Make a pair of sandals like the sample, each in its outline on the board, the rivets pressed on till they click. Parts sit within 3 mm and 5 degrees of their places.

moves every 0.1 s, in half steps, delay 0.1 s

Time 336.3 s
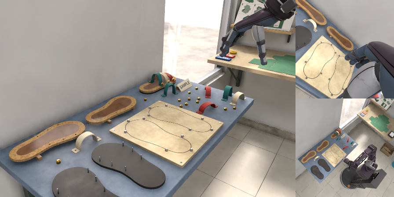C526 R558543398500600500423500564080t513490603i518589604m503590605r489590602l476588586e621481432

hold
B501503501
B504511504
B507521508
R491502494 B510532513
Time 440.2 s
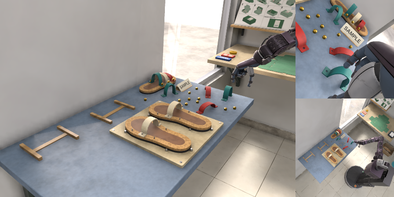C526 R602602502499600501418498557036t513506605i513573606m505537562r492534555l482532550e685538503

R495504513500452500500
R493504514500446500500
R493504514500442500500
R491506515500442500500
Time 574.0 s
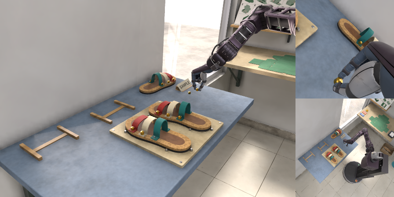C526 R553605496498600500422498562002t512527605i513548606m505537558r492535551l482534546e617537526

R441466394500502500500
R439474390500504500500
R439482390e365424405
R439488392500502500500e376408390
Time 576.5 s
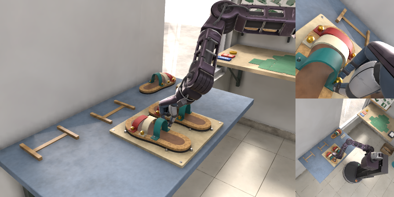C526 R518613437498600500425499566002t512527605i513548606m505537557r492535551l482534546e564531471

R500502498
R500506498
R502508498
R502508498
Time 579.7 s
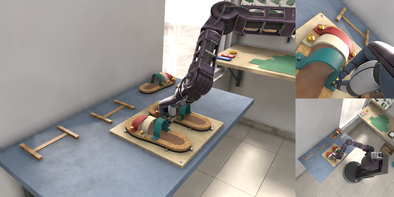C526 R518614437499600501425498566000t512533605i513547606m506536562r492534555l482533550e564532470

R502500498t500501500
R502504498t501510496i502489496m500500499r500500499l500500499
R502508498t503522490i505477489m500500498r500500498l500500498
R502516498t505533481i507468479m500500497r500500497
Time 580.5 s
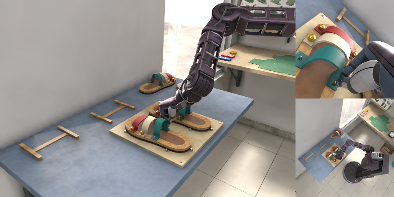C526 R518615437497600501425497566000t511537604i514543605m506536557r492534552l483533546e564533469

Rt502510497i502489496m500501499r500501499
Rt502508498i501492497m500501501l500501500
Rt503509497r499501501l500500501
Ri501492497m500500502l500499502
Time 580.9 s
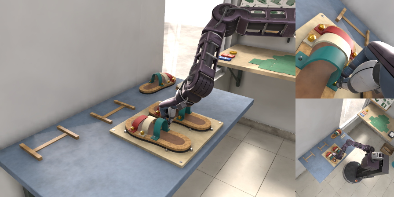C526 R518615437497600502425497566000t510535605i514542605m506537557r492535551l482534546e564534469

R502524500r500500501
R502502500
R502484502t502505499i501497499e502478506
R504468506t500501500i500501501e505464510
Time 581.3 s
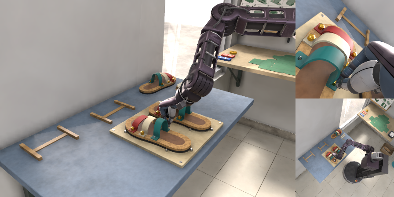C526 R518614437499600501425498566000t511534605i514541605m506537558r492535552l482533547e564532470

R512452523502496500500t501490500i498515502m500500502r500500502l500500501
R524444553504492498500t501488499i498518501m500500503r500499502
R534448582508488495500t501490499r500499502l500500501
R541462602509482491500i500505498m500500502r500500502l500500501e546452587
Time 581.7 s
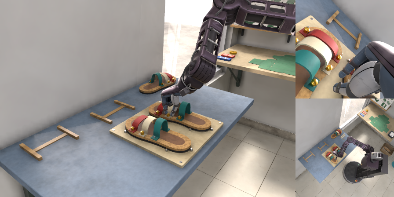C526 R522604447500600504422498562010t512524605i513556607m506537561r492534554l482533548e568523480

R543476611513476489500t501498500l500500501e554460591
R546486613515474491500l500500501e560468586
R548496613515476491500e571494596
R547502611515476491500l501500501e588530610
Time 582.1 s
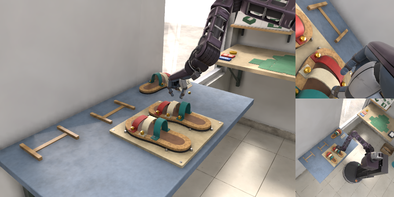C526 R531600471505599514412498548012t513522605i513557605m506537562r492534555l482533549e581517499

R548508615515474491500e602556611
R548514615516474493500e613564601
R546518613516476495500e618568582
R546524613516476497500e621564566
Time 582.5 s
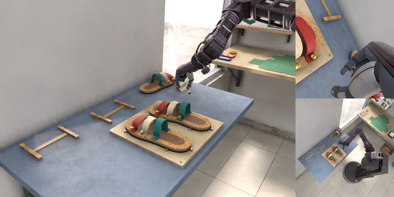C526 R541603496507596525405499530012t513522605i513557605m506537562r492534555l482533550e603529520

R545530609516476497500e613552549
R545536607516478497500
R538540596514482497500
R531542576508490499500
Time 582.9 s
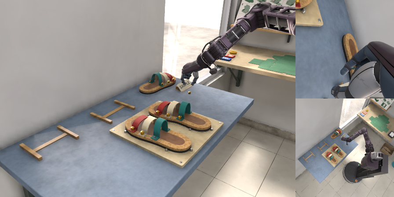C526 R550610518504593536401498515012t513522605i513557605m506537562r492534555l482533550e624537527

R521542551504496500500
R512538527
R505524510
R502510502
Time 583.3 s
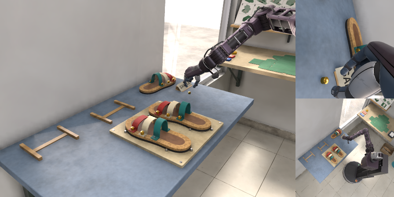C526 R553618526503593538401498513012t513522605i513557605m506537562r492534555l482533550e627539528

hold
R500500498
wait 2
R498508496500498500500
R498518496
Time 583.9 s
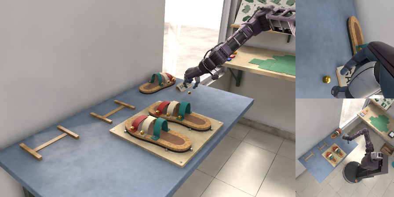C526 R553618526503593538401498513012t513522605i513557605m506537562r492534555l482533550e626540528

R498524496
R498526496t500506500i500495500
R498520498
R500514498t500505500i500495500
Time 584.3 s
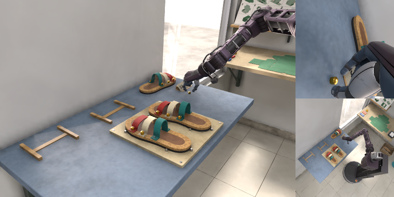C526 R552623526503593538401498513011t513523605i513556605m506537562r492534555l482533550e624541527

Rt500505500i500495500
Rt500505500i500495500
Rt501506500i501494500
R500504500t502504499i501496499
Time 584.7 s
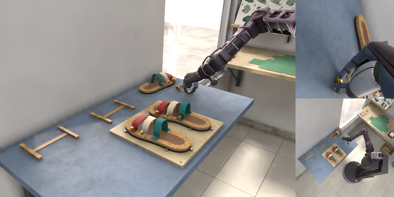C526 R552624526503593538401498513003t511528605i513550606m506537562r492534555l482533550e623541527

Rt502506498i501495498m500500498r500500498l500500498
Rm500500497
Rt501509498i501492498r500500497l500500498
R500492498m500500497l500500498
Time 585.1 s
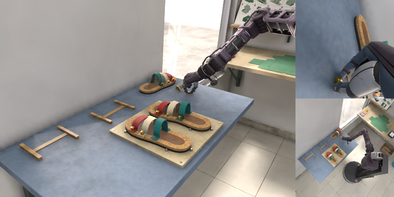C526 R552624526503593538401498513002t512528605i513549606m506537560r492534554l482533548e623542527

R500474496
R495448488
R490422473500502500500
R481410451500506500500
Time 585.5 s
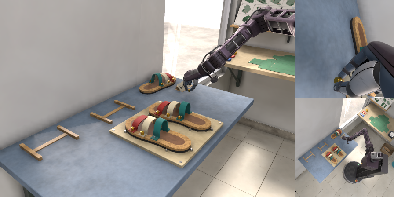C526 R551617524503593538401498513001t512529605i513549606m506537558r492534552l482533547e626539528

R471410430500510500500
R462418414500510500500
R456430405500512498500
R453442399500514498500
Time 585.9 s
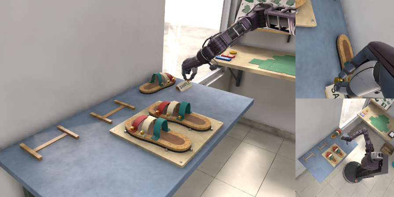C526 R546601512505593537402498518001t512529605i513549606m506537558r492534552l482533547e620536527

R453452391500514500500e391456451
R453460391500512500500e385432431
R453466389500512500500e384420410
R453476389500514500500e393428395
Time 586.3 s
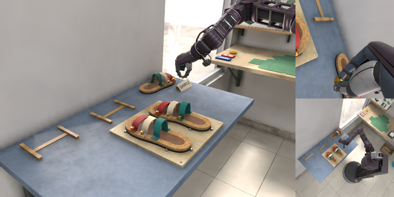C526 R536591491509593536404498527001t512529605i513549606m506537558r492534552l482533547e598526516

R452482387500514500500e404440384
R452490385500512500500e417446373
R452496383500512500500e426450353
R450502383500514500500e440464348
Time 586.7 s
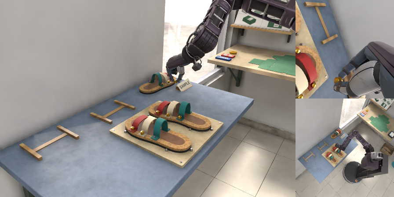C526 R525587465513593535407499538001t512529605i513549606m506537558r492534552l482533547e573511485

R450510385500514500500e452492355
R452522387500512500500e459530372
R455534389500510502500e465564392
R459550396500510502500e470594406
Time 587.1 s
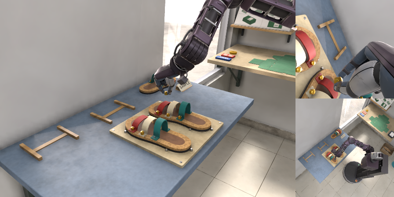C526 R515590441517593534412499547001t512529605i513549606m506537558r492534552l482533547e564515457

R462564410500510500500e482602407
R471574428500506500500e494596414
R481574449500502502500
R490566473e506576464
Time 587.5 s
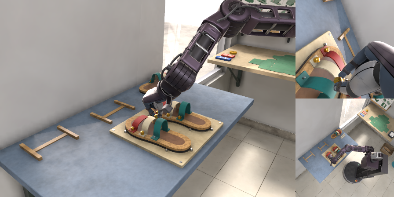C526 R507604424519592533415500552001t512529605i513549606m506537558r492534552l482533547e563535440

R495552490500500502500e507560485
R500534500e504540496
hold
R502502500
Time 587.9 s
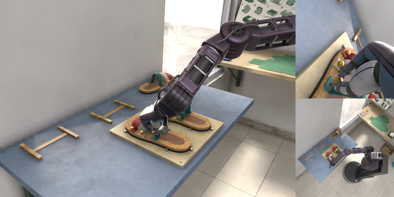C526 R506613422519593533415499552001t512529605i513549606m506537558r492534552l482533547e563543438

hold
Rt502508498r500501499
hold
R504500504
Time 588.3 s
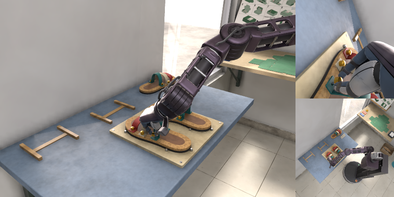C526 R506613422519593533415499552001t512529605i513549606m506537558r492535551l482533547e563544438

R509500507
R508502505
R504506502
R502508500
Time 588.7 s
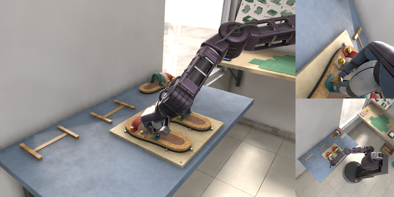C526 R507614423519593533415499552001t512529605i513549606m506537558r492535551l482533546e563543439

R502508498
R502506498
R502506498500502502500
hold
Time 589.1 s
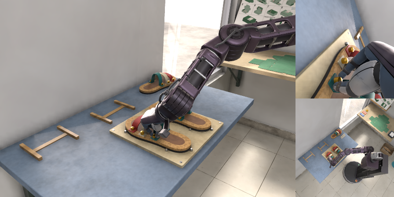C526 R507616423519593533415498553001t512529605i513549606m506537558r492535551l482533546e563545439

hold
Rt501507498i501493498l500501500
Rt500503499i500497499l500501500
Rt500499500i500501500l500499500
R502500500t500497500i500503500l500499500
Rt500495500i499505500
R502500500i499505499m500500502r500500501l500500501
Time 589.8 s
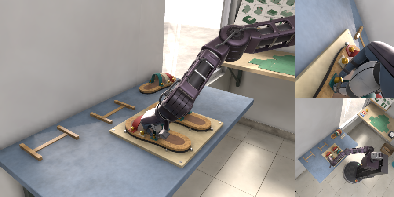C526 R507616423518593533415498553005t512526605i513551606m506537558r492535551l482533546e563545439

Rt501499499i500502499r500499503
Rl500500502
R502498500500498500500t501502499m500500502r500499503
R502494500492486503500t500501500l500500502e493492539
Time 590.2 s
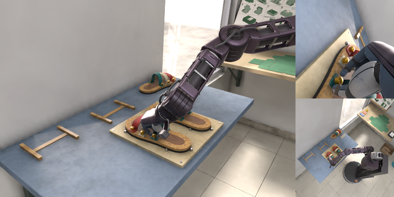C526 R507616423518593533415498553008t513525604i513554605m506537560r492534554l482533548e563545439

R504486500484470507500e489480579
R504482502479460509500i500499500m499500501e492470595
R504484502477458510500t500503500i500497500m499500502e498472588
R504490500484470507500t500505500i500496500
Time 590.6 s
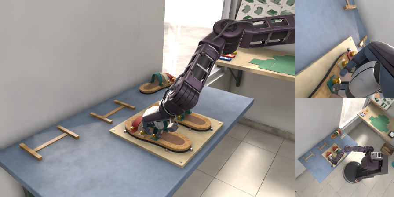C526 R507614423507597525406499534007t513525605i513553605m505537561r492534555l482533550e562540455

Rt500505500i500495500m500500501
Rt500505500i501495500
Rt500505500i501495500
R502500498500500500500t500505500i501495500
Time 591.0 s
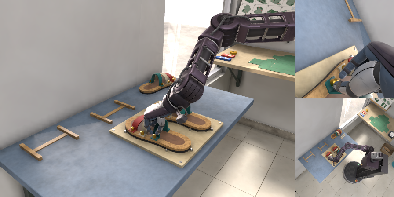C526 R507613422503598521403498524000t513531605i514548605m505537563r492534555l482533550e562539459

Rt499505500i500495500
R502502500t500507498i501493498m500500499
R502506502t502519492i503481492m500500497r499500498l501500499
R502514502t502516493i503484493l501501498
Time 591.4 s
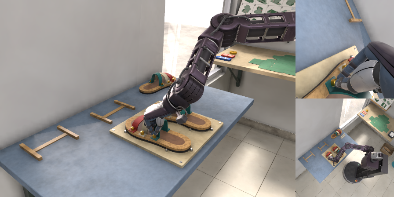C526 R507614422503598520403498524000t512535605i514544606m505537562r492534555l482533550e562540459

R504522504t502520492i503481491m500500497r500500497
R502528506t502513495i502487494m500500497l500500498
R503534508t502508497i501492497r500500498l500500498
R501534508r500501499l500500499
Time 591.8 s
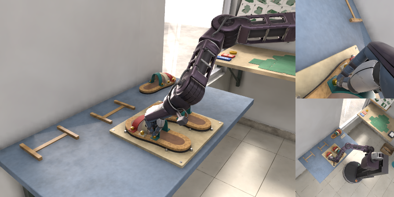C526 R507615422502598520403497524000t510537604i515543605m505537558r492534552l482533547e562541458

Rt503507498m500500501
Rr500500501l500500501
Rr500500501
hold
R501526510
R498506506
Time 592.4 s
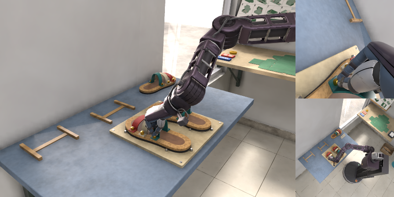C526 R508615422502598520403497524000t510537604i514544606m505537558r492534552l482534547e562541458

R498490502t503505498i501492497m500500501
R500480502t502495500i500503500m500500502r500500501l500500501
R506470500t502482501i499517501m500500503r500500502l501499502
R512460499498502500500t502476500i499523500m500500503
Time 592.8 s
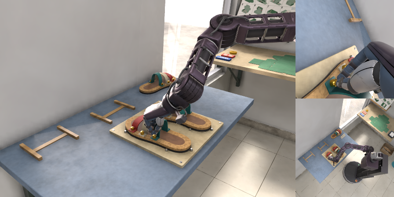C526 R507612423503598520403498525000t511534604i514545606m505537560r492534553l482533548e562539460

R516450501496506500500r500500502l500500501
R524442506492510503500t499487499l500500501
R537438510490512503500t500495500e508432528
R551440513488512503500t500499500e512414523
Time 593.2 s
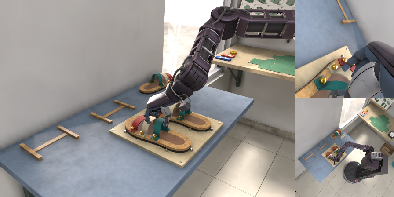C526 R510604423503598517404498528026t513512604i513566606m505537562r492534555l482533549e563533464

R563446516488514503500e518416527
R569454517488514503500e522424529
R571460517488514501500e524434526
R571468517490514501500e523440520
